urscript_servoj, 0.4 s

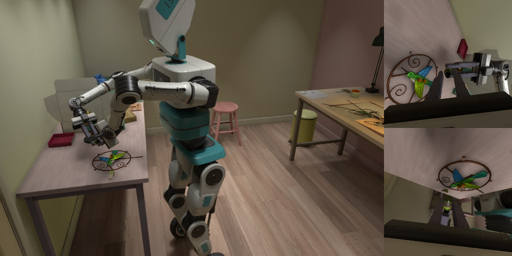R joints 62 54 -78 72 -46 79 -101, 452 -211 896, -21 79 -58, -97 -26 0, 24. L joints 105 0 -138 99 -42 -17 -107, 443 -175 917, 22 -79 -57, 33 -49 81, 29. Torso joints 397. Base. Camera 563 1150 1579, -40 -81 -43, -89 45 -2
servoj([1.0779, 0.9449, -1.3593, 1.2507, -0.8093, 1.3800, -1.7714]) # right
rq_move(207) # right
servoj([1.8331, 0.0031, -2.4165, 1.7288, -0.7249, -0.2976, -1.8719]) # left
rq_move(197) # left
set_torso([0.397])
set_base([0.000, 0.000, 0.0000])

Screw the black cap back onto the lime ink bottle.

servoj([1.0777, 0.9447, -1.3590, 1.2496, -0.8086, 1.3804, -1.7723]) # right
rq_move(214) # right
servoj([1.9194, 0.1002, -2.4329, 1.8704, -0.7333, -0.3124, -1.8810]) # left
set_base([0.000, 0.000, -0.0005])
